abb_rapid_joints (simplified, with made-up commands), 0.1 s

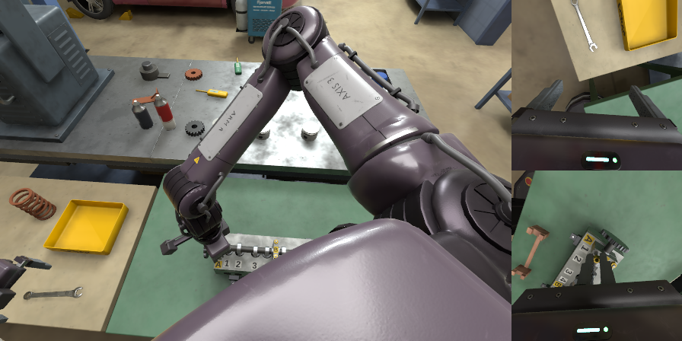R joints 96 19 -128 115 -55 -9 -88, 338 -74 160, 0 0 -100, 100 0 0, 9. L joints 12 -4 26 99 -26 -100 29, 506 340 185, 17 -1 -98, 49 -87 9, 110. Torso joints 835. Base. Head -36 54. Camera 115 -42 791, 47 -35 -81, -59 -81 0
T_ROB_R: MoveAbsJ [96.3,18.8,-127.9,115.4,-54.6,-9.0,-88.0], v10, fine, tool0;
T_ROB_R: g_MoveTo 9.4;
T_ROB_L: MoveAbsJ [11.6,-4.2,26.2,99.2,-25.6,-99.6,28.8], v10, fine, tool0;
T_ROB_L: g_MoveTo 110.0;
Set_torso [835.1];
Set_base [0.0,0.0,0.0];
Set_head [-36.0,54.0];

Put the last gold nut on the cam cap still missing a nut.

T_ROB_R: MoveAbsJ [95.9,18.5,-128.0,115.1,-54.5,-9.3,-88.0], v20, fine, tool0;
T_ROB_R: g_MoveTo 0.0;
Set_base [-0.1,-0.2,0.0];
